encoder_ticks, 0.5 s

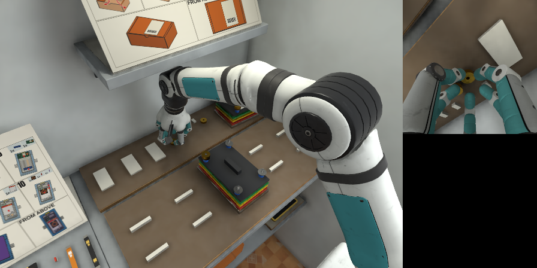R joints -3 32 82 0 54 8, 720 38 53, 21 1 -98, 97 -9 21, 33, tips 0 -25 146, 23 -7 147, 14 20 147, -14 19 147, -23 -7 147. Torso joints 534. Base. Camera 186 309 648, 57 -42 -70, -60 -80 -1
2011,2416,2977,2048,2661,2144,33,0,-25,146,23,-7,147,14,20,147,-14,19,147,-23,-7,147,534,0,0,2048

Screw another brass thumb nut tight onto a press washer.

2010,2507,2853,2047,2804,2149,33,0,-25,146,22,-7,147,14,19,147,-14,19,147,-23,-7,147,534,0,0,2048
